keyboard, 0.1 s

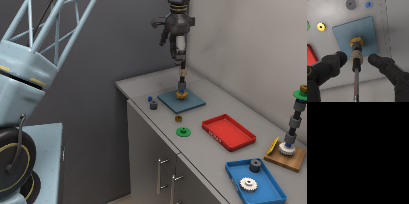R 91 502 1142, 0 100 1, -20 -1 98, 36, tips 0 -31 176, 30 122 160, 0 28 178, -30 125 156. Camera 1514, 0 53 85, 100 -1 0

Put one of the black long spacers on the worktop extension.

> d7 f6 w2 x9 thumb 0 2 0 middle 0 -2 0
